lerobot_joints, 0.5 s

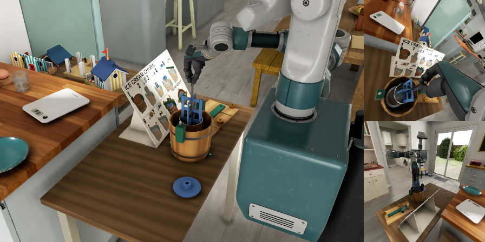R joints 77 100 -74 123 60 -69 58, 431 -448 318, 4 -4 -100, 87 -49 6, 0, tips 15 40 124, 23 53 125, 6 56 125, -10 43 56, -22 41 51. Torso joints 760. Base. Camera 19 568 890, 33 -75 -56, -91 -41 2
{"j1.pos": 77.4, "j2.pos": 100.3, "j3.pos": -73.6, "j4.pos": 122.8, "j5.pos": 60.2, "j6.pos": -69.1, "j7.pos": 58.1, "grip.pos": 0, "thumb_x.pos": 14.8, "thumb_y.pos": 39.7, "thumb_z.pos": 124.0, "index_x.pos": 23.3, "index_y.pos": 53.2, "index_z.pos": 125.1, "middle_x.pos": 6.4, "middle_y.pos": 56.1, "middle_z.pos": 125.0, "ring_x.pos": -9.9, "ring_y.pos": 42.9, "ring_z.pos": 56.0, "little_x.pos": -21.7, "little_y.pos": 41.3, "little_z.pos": 50.9, "t1.pos": 760.5, "forward.pos": 0.0, "left.pos": 0.0, "turn_left.pos": 0.0}

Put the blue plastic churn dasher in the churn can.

{"j1.pos": 75.5, "j2.pos": 100.3, "j3.pos": -75.8, "j4.pos": 122.8, "j5.pos": 57.4, "j6.pos": -65.9, "j7.pos": 60.2, "grip.pos": 0, "thumb_x.pos": 14.2, "thumb_y.pos": 50.4, "thumb_z.pos": 120.1, "index_x.pos": 22.7, "index_y.pos": 51.4, "index_z.pos": 124.5, "middle_x.pos": 5.8, "middle_y.pos": 46.8, "middle_z.pos": 120.3, "ring_x.pos": -10.1, "ring_y.pos": 42.8, "ring_z.pos": 55.6, "little_x.pos": -21.3, "little_y.pos": 41.3, "little_z.pos": 50.9, "t1.pos": 760.5, "forward.pos": 0.1, "left.pos": 0.0, "turn_left.pos": 0.0}
